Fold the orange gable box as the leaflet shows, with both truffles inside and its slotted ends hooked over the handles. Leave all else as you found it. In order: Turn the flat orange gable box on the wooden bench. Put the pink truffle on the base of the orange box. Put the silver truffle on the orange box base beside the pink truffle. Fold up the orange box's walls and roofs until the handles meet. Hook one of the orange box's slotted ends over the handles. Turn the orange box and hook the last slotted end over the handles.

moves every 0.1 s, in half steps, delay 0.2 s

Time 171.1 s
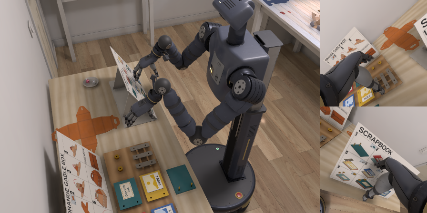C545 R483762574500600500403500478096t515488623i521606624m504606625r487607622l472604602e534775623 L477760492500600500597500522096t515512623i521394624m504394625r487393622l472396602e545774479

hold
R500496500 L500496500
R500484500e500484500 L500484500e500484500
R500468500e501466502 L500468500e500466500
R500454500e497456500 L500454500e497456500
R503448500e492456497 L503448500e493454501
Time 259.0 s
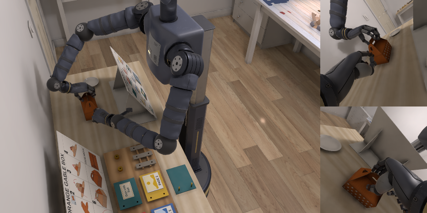C545 R397788565524597508581476553053t515513625i521580626m504580625r488580622l472580611e404704596 L420800528468591528568542440000t532422594i529390621m505460564r490463559l478463554e506747446

R500436500 L518446466
R500428500 L521438461
R500426500 L523434459
R501428502e496454517 L521436463
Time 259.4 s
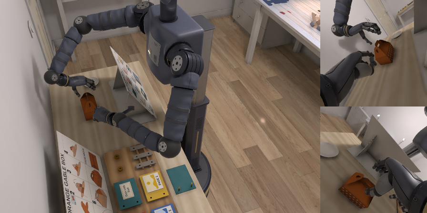C545 R397776565524597508581476553070t515504625i521589626m504589625r487589622l473590609e402696601 L423790522468591528568542440000t532422594i529390621m505460564r490463559l478463554e510742438

R501444502e497454508 L515448471
R500462500e498460501 L510466481
R500482500 L505484490
hold
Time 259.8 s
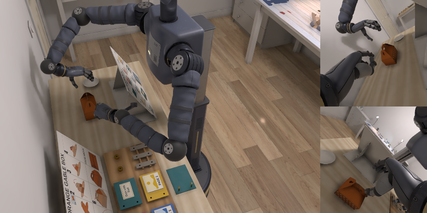C545 R397761565523597508581476553071t515504625i521590626m504589625r487589622l473590609e401687605 L428777514468591528568542440000t532422594i529390621m505460564r490463559l478463554e514734428

hold
L500500500
hold
hold
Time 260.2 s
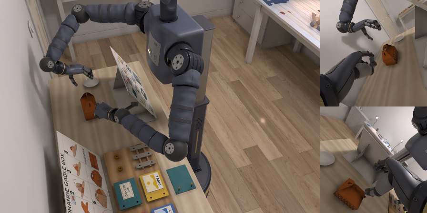C545 R397758565524597508581476553071t515504625i521590626m504589625r487589622l473590609e401684605 L429775512469591528568542440000t532422594i529390621m505460564r490463559l478463554e515731427

hold
hold
hold
hold
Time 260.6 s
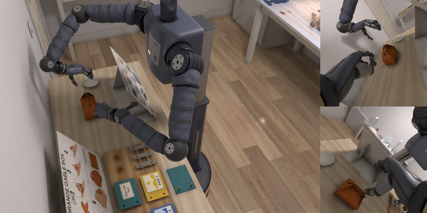C545 R397758565524597508581476553071t515504625i521590626m504589625r487589622l473590609e401684605 L429775512469591528568542440000t532422594i529390621m505460564r490463559l478463554e515731427

hold
hold
hold
hold
